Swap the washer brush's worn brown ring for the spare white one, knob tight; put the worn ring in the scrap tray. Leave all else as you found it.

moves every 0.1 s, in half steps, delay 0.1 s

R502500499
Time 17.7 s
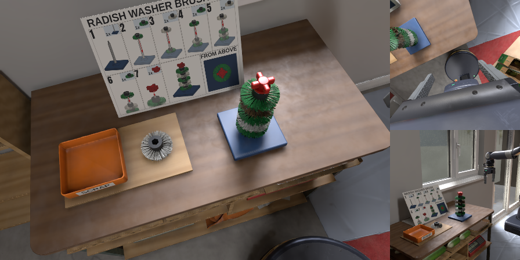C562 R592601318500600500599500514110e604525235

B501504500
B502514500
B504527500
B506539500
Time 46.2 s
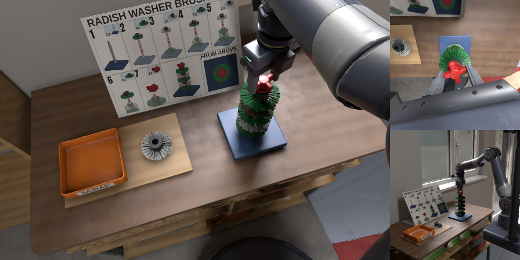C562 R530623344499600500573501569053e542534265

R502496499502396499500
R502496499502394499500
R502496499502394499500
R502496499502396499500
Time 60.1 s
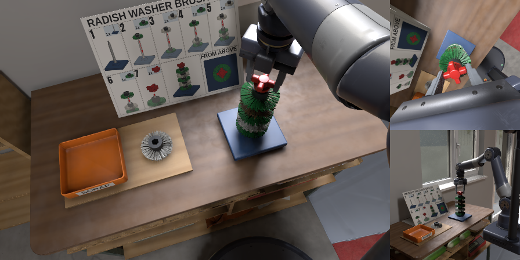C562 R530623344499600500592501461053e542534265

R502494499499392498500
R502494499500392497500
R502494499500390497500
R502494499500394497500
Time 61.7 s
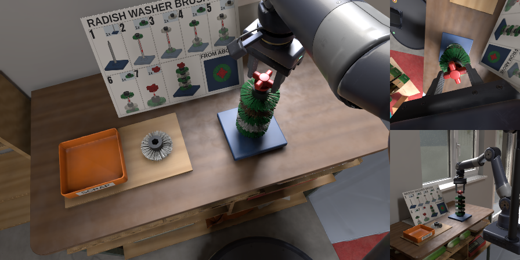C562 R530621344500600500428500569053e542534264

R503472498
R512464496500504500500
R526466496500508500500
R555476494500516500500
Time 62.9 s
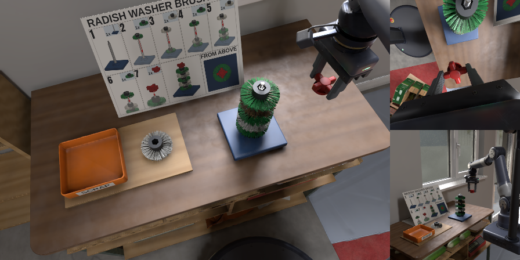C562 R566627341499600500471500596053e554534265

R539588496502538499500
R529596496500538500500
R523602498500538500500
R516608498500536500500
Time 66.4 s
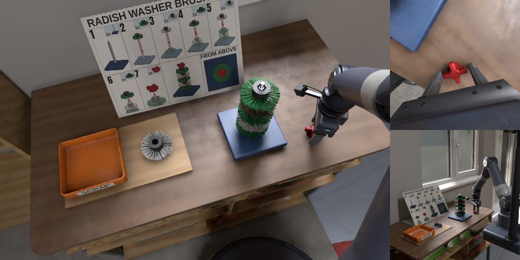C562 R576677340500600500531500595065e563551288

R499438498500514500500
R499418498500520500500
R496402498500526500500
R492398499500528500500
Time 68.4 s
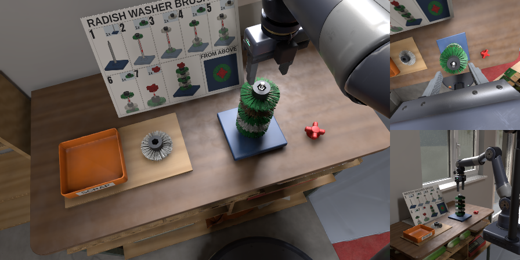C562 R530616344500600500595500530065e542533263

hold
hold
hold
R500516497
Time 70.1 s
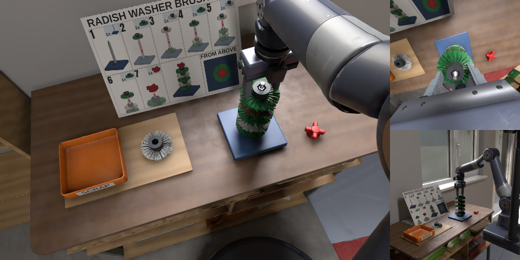C562 R530629344500600500595500530052e541535267

R502498499
hold
hold
hold
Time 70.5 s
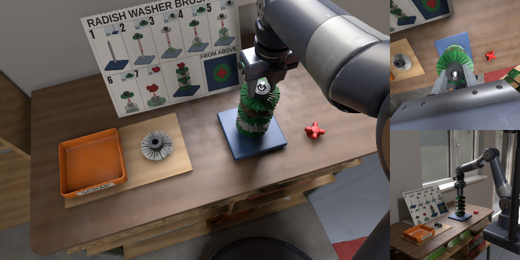C562 R530629344500600500595500530039e541535267

R502480499
R502458499
R500442497
R502436499
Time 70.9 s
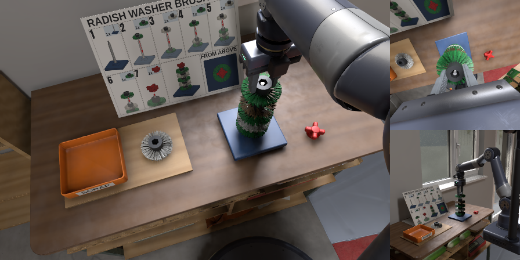C562 R530622344500600500595500530039e542534264

R508440501
R519452506
R540470518
R562484531
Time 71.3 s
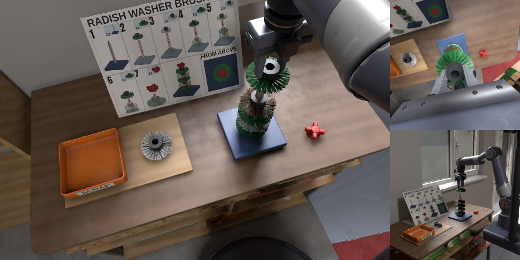C562 R534611346500600500595500530039e543533263

R582502541
R592518544
R592538544
R582554541
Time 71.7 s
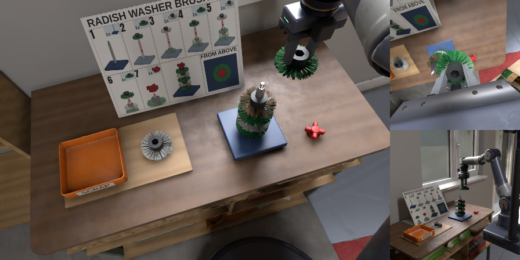C562 R553615356499600500595501530039e550538273

R569574534
R557588528
R543596521
R532602516
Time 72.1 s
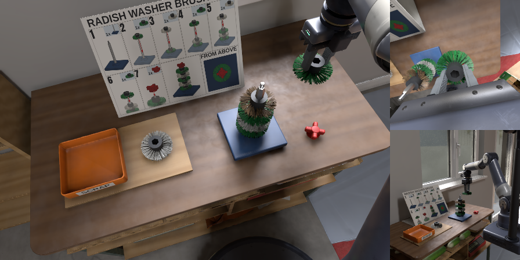C562 R566634362499600500595501530039e555546283

R523608511
R515608507
R510606503
R504598499
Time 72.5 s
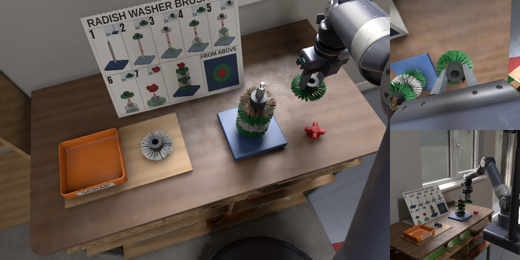C562 R569657364500600500595500530039e558555292

R502582499
R499562498
R499542498
R500528497
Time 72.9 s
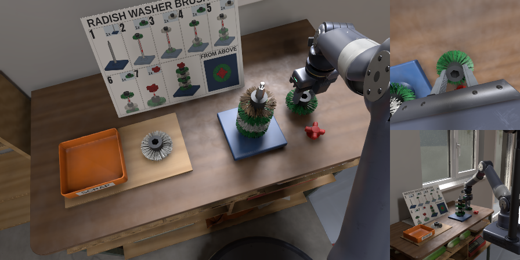C562 R569672364500600500596500530039e559561297

R502514499
R502506499500500500523
hold
hold
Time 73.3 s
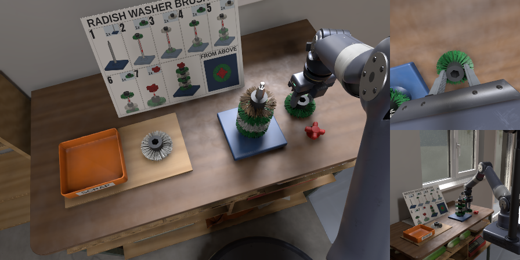C562 R570675364500600500596500530053e559563298

R499498498
hold
hold
hold
R500482497
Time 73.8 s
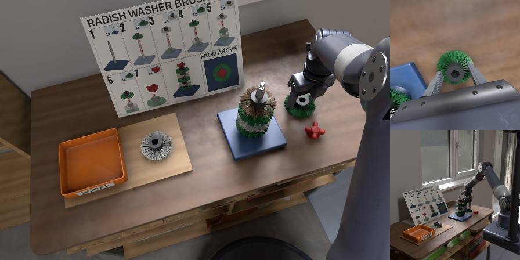C562 R569675364500600500596500530062e559563298

R500462497
R500438497
R500422497
R498406497
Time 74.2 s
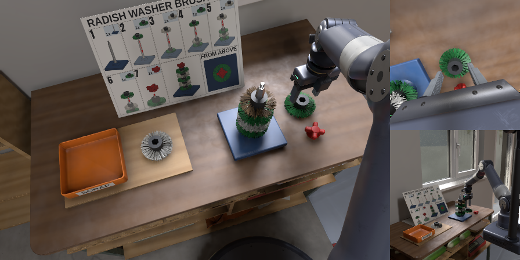C562 R569663364500600500595500530062e559557294

R492402493
R486398491
R481400487
R474402484
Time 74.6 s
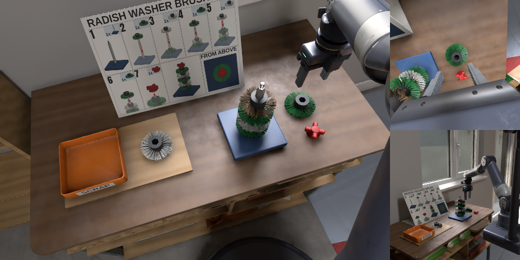C562 R567641363500600500595500530062e556548285

R465408479
R451414474
R441424466
R429438460
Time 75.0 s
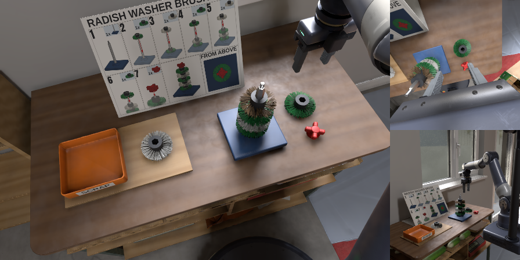C562 R557623358500600500595500530062e551540276

R421452456
R418470456
R419482457
R431494463
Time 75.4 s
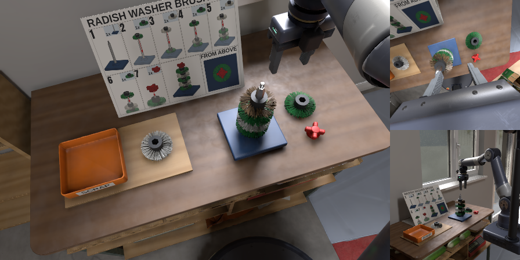C562 R539615349500600500595500530062e545535266

R446500470
R466504480
R480506490
R492508496
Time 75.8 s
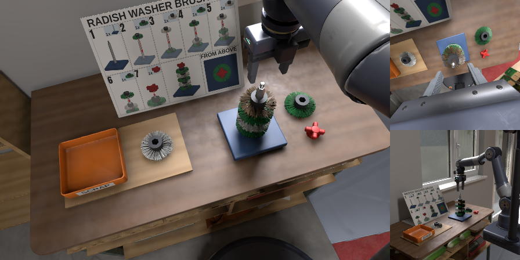C562 R530616344500600500595500530062e542533263

R498506497
hold
hold
hold
R502516499
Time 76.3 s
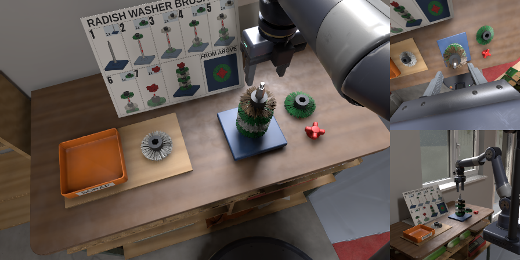C562 R530617344500600500595500530062e542533263

R502536499
R500554500
R500562500
R502564499
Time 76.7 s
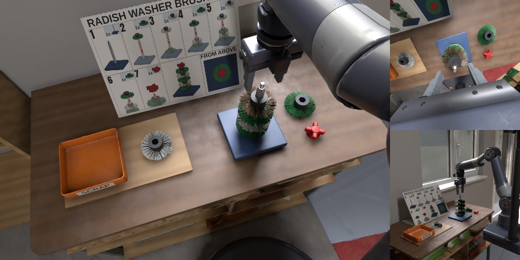C562 R530626344500600500595500530062e541535267

R502558499
R502542499
R502526499
R500512500
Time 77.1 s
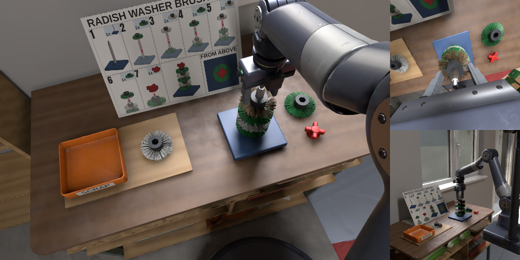C562 R530637344500600500595500530062e541537270

R500506500
hold
hold
R500498497500500500466
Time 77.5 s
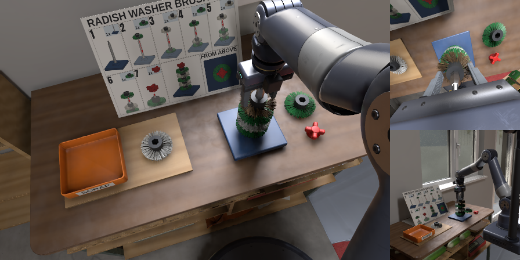C562 R530639344500600500595500530062e541537271

hold
hold
hold
hold
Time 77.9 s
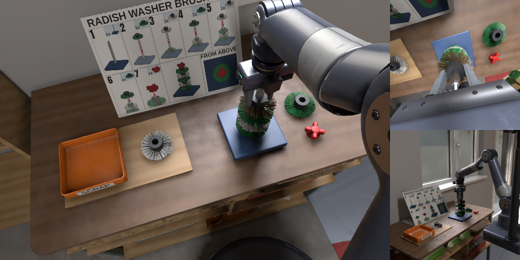C562 R530638344500600500595500530039e541537271

hold
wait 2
R502480499
R502460499
R502440499
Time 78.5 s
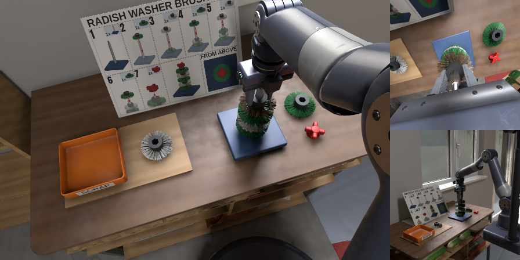C562 R530636344500600500595500530039e541536269

R502430499
R502426496
R500426497
R496438498
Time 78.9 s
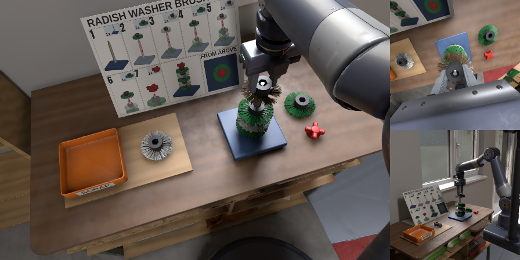C562 R530621344500600500595500530039e542534264

R488448497
R466464490
R441478484
R413488479
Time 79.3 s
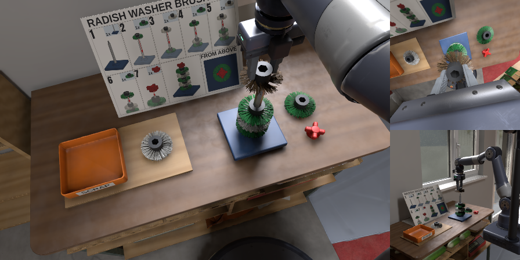C562 R525611343500600500595500530039e540532261

R398496475
R394500473
R393500472
R395502475
